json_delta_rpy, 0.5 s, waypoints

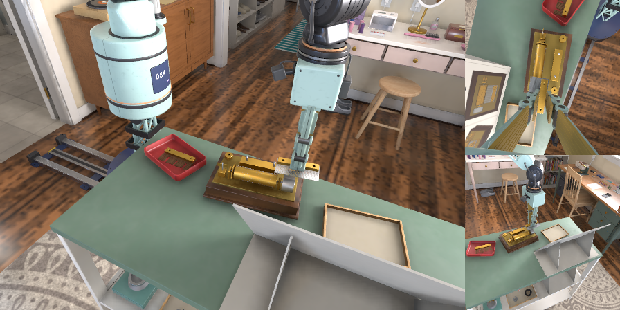R 819 -421 132, 2 -1 -100, -15 99 -1, 17. Base. Camera 872 -965 576, -29 71 -65, 91 41 4

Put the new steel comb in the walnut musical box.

{"arm": {"position": {"x": -87.3, "y": 16.0, "z": -4.3}, "rotation": {"roll": 0.5, "pitch": 1.4, "yaw": 0.0}, "grip": 0.05}}
